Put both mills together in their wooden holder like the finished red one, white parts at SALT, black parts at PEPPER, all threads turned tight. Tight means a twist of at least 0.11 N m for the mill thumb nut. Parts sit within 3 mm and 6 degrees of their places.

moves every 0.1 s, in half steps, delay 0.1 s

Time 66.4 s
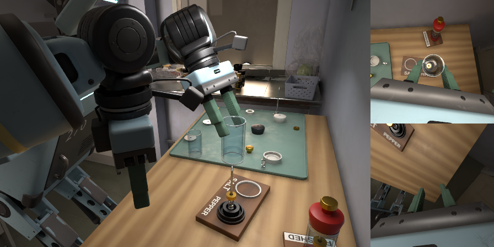C524 R479561324500600500530500405039e416532288 L520555361538586466433501426046e495526455

L500512500
L500528500
L500550500
L500568500
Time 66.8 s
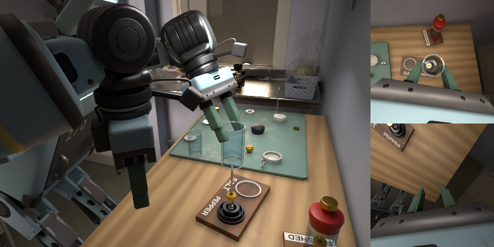C524 R479561324500600500530500405039e416532287 L520559361538586467433501426046e495528455

L500582500
L500584500
L500572500
L498558498
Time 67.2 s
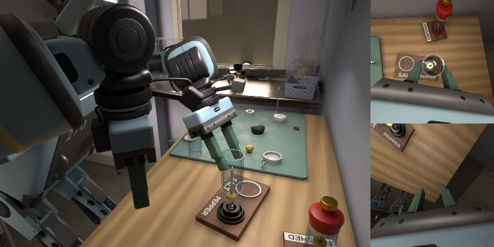C524 R479561324500600500530500405039e416532287 L520576361538586466433501426046e497536456

L500546500
L500540500
L500534500
L500532500
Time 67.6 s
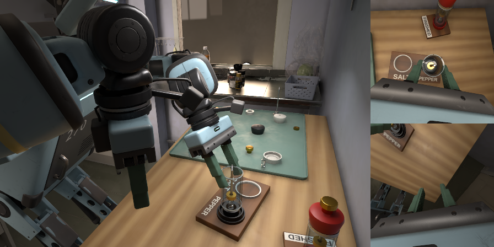C524 R479561324500600500530500405039e416532287 L520586361538586466433501426046e498542457

L500526500
L500520502
hold
L500502500
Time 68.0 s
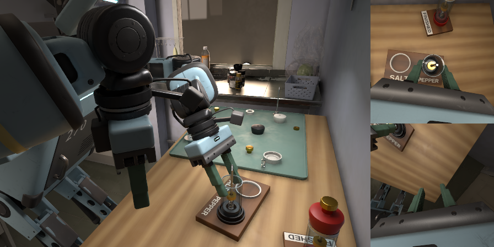C524 R479561324500600500530500405039e416532287 L520591361538586466433501426046e498545457

hold
hold
L500500500500500502521
hold
hold
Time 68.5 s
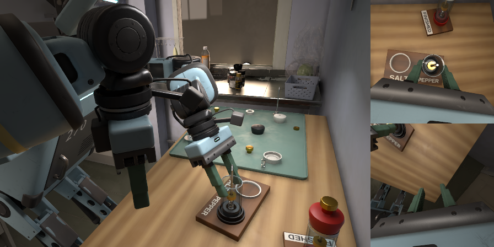C524 R479561324500600500530500405039e416532287 L520591361538586466433500426051e498545457

hold
L500498500
L498486502
L493472507
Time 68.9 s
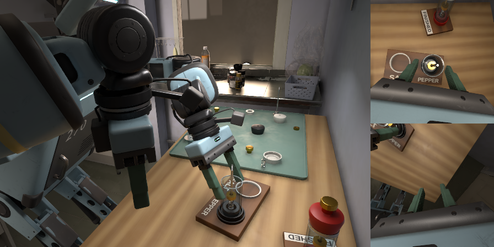C524 R479561324500600500530500405039e416532287 L520591361537587467433500426067e498545457

L476458523
L462450536
L464446536
L475452527500500500500
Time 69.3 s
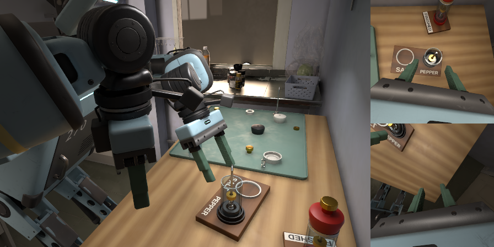C524 R479561324500600500530500405039e416532287 L515581366538586466433500426067e500541461

L489466527e507476527
L498480536e510484537
L505490566e517494565
L506496594e520498590
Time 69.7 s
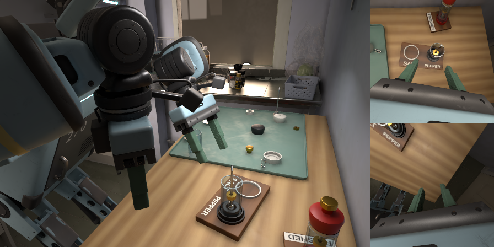C524 R479561324500600500530500405039e416532287 L512575374538586466433500426067e501536467

L508508616e518504611
L509512622
L510516626
L510516626
